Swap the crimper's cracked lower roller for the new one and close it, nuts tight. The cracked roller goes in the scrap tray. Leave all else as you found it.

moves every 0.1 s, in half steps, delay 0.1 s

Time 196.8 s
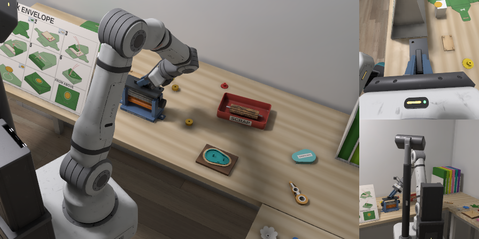C545 R482768565438571534548500588015e475665491

R500510500500498500500
R500510500
R500508500
R500508500
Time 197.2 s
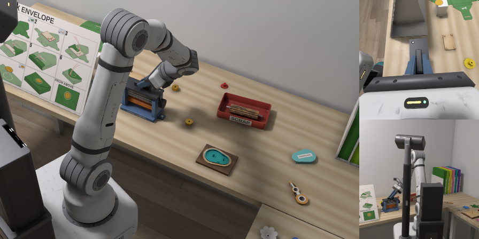C545 R482770565438571533547500588015e476666492

R500508498
R500510498
R500508500
hold
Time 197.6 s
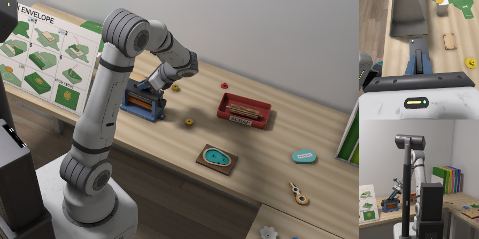C545 R482772565438571533547500588015e477667493

hold
hold
R500500500500500500520
hold
hold
